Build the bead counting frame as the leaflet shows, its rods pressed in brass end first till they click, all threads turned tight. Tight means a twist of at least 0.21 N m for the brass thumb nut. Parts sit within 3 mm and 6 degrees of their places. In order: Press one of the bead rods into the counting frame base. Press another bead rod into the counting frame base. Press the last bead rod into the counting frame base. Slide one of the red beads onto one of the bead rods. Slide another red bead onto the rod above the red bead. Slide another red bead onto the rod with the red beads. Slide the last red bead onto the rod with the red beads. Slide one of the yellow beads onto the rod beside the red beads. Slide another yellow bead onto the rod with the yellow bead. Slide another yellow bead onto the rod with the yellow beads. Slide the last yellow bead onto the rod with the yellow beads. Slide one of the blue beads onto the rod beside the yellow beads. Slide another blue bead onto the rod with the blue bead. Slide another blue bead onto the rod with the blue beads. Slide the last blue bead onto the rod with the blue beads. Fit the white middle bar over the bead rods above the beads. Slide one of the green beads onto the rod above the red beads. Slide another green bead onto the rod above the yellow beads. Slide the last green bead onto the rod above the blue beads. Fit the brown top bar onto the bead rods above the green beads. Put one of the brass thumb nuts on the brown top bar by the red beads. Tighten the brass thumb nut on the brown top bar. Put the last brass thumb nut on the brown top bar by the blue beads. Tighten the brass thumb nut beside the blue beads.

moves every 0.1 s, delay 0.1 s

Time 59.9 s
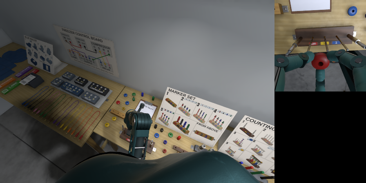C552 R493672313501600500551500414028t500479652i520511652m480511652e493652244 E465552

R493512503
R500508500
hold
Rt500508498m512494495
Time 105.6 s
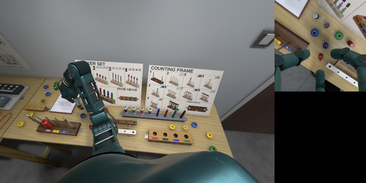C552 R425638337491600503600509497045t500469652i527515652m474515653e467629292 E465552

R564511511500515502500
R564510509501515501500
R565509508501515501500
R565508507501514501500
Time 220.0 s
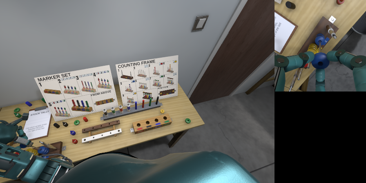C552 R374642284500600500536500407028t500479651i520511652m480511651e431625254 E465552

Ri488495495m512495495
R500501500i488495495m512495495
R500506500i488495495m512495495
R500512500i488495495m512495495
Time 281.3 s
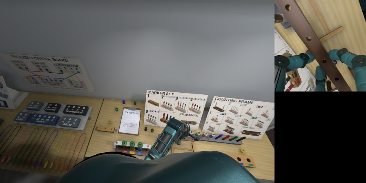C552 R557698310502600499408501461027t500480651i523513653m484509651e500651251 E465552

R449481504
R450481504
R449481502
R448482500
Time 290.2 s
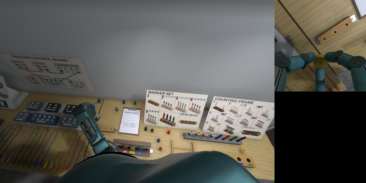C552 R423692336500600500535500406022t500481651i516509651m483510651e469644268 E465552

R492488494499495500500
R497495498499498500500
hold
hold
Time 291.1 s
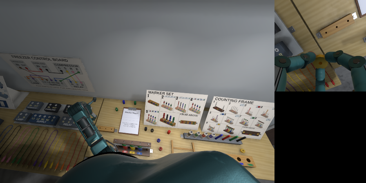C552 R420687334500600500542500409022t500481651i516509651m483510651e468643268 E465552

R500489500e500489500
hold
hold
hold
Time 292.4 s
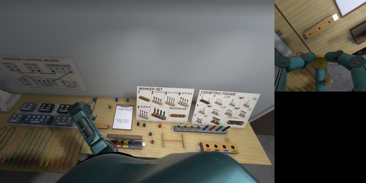C552 R420687334500600500542500409022t500481651i516509651m483510651e471644265 E465552

Rm510493495 B443502472
R498501502m510493495 B449501476
Rm510493495 B458501480
Rm510492495 B470501485
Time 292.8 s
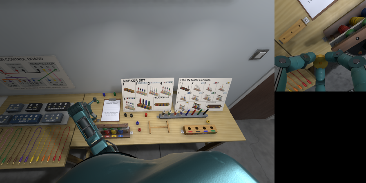C552 R420687334500600500542500409022t500481651i516509651m483510651e469644267 E465552

R498501501m510492495 B484500492
Rm510492495
Rm510492495
Rm510492495
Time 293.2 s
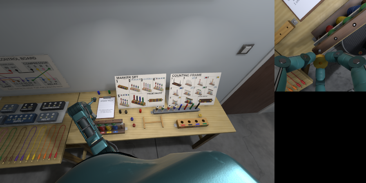C552 R419687334499600500542501409022t500481651i516509651m483510651e467644269 E465552

Rm510492495
Rm510492495
Rm510492495
Rm510492495
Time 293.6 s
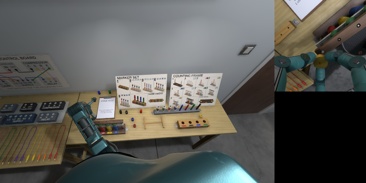C552 R420687334500600500542500409022t500481651i516509651m483510651e469644267 E465552

Rm510492495
Rm510492495
Rm510492495
R501501499m510492495
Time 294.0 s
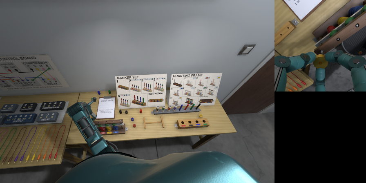C552 R420687334500600500542500409022t500481651i516509651m483510651e469644267 E465552

R501504497m510492495
R501507497m510492495
R500508499m510492495
R500508500m510492495
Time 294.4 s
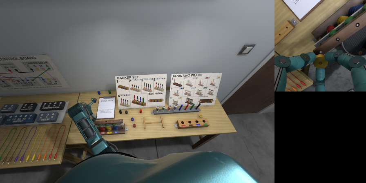C552 R420689333500600500542500409022t500481651i516509651m483510652e468644267 E465552

R500509500m510492495
R500508500m510492495
R500508499m510492495
R500508500m510492495
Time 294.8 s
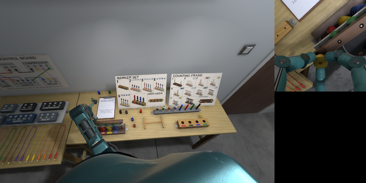C552 R420693333500600500542500409022t500481651i516509651m483510652e469644266 E465552

R500507500m510492495
R500505500m510492495
Rm510492495
Rm510492495
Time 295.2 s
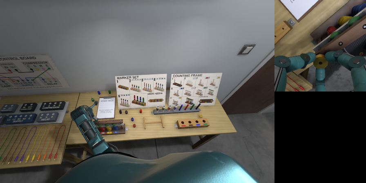C552 R420696333500600500542500409022t500482651i517510652m483510652e469645266 E465552

Rm510492495
Rm510492495
R499501500500514500500t500515492i481488489m520486487
R500501500500536500500t500525485i470482478m531480476
R499501499500550500500t500527483i467481474m533479472
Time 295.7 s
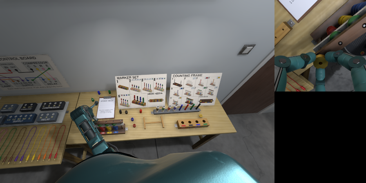C552 R420696333500600500527500404020t500482651i516509651m483510651e467644266 E465552

R499501499500557500500m533479472
R499501499500559500500m533479473
R498500500500560499500m533479473
R498500500500560499500m533479473
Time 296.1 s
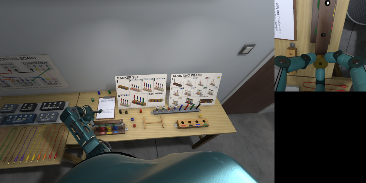C552 R420696333499600500456499410019t500483650i515509651m483510651e460640270 E465552

R497500500500560500500m533479473
R497500501499559500500m533479473
R497500501499558500500m533479473
R498500501500549499500t500516491i479488487m522486486
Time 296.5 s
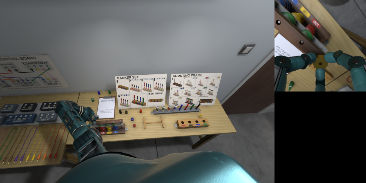C552 R420696333499600500401499487019t500483650i515509651m483510651e447623286 E465552

R498500502500527499500t500503499i496498499m504497499
R499500502499508500500t500499500i501500500m499500500
Rt500499500m499501500
Rt500499499i501501499m499501499
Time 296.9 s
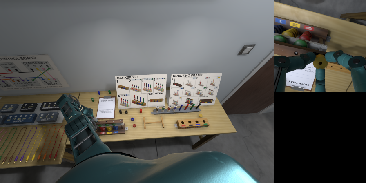C552 R420696333501600500402501522023t500481651i517510652m482510651e445616290 E465552

Rt500499500i501501500m498501500
Rt500498500i502501500m497502500
Rm498501501
R499500500500492500500t500499499m499500500
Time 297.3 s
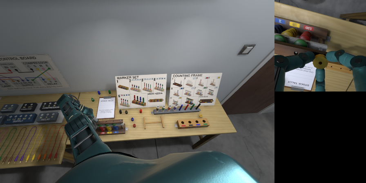C552 R420696333500600500402500521027t500479651i519511651m480511651e445616291 E465552

R499500500500471500500
R500500499500453500500
R500500499500445500500t500501500
R501500499500442500500t500499501i502501500m499500500
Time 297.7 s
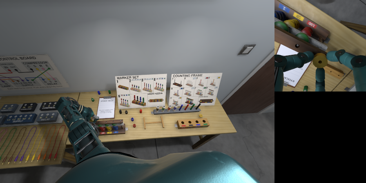C552 R420696333500600500401500483029t500477650i520511651m480512651e448625284 E465552

R501501499500441500500t500498501
R501501499501440500500m499501501
R501500500501440500500t500498501i502501501m498501501
R501500500500441500500t500498501
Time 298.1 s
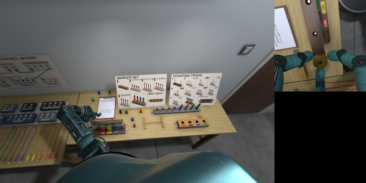C552 R420696333500600499451499413032t500476651i521512651m479512651e458638272 E465552

R500500500500442501500t500498501
R500500500500447501500t500501501i499499501m502499501
R500500500500467501500t500504500i496498500m503498500
Rt500505500m504498500
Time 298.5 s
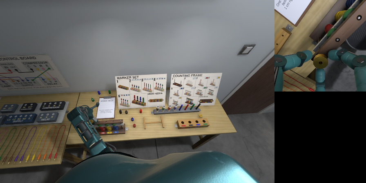C552 R420696333501600500533500405035t500474652i522513652m478513652e468644266 E465552

R500501500t500503500i498499500m502499500
R500501500500504500500t500507498i490494496m510494496
R500501500500522500500t500516492i479488488m521488488
R500500499500542500500t500520489i473485483m527485483
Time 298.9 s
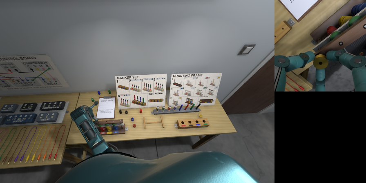C552 R420696333500600500540500408025t500480652i518511652m482510652e469645266 E465552

R499499500500554500500t500513494i482490490m518490490
R499499500500559500500t500512495i484491492m516491492
R499499500500560500500t500513494i483490490m517490490
R499499501500560499500t500514493i482489489m518489489
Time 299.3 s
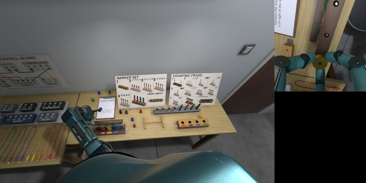C552 R420696332499600499469499405021t500481651i516509651m484509651e462641269 E465552

R499499501500560499500i483490490m517490490
R499499501500560499500t500513494
R499499501500559500500
R499499501499557500500t500512495i485491492m515491492
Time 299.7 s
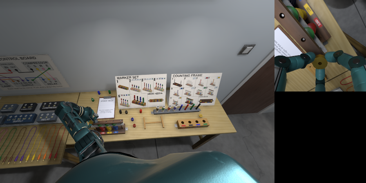C552 R420696333499600500407500464021t500481651i516509651m484509651e450629280 E465552

R500498501499541500500t500506498i493496497m507496497
R500498501499518499500t500500499i501500500m499500500
Rt500499500
R500499500t500499500i501501500m499501500
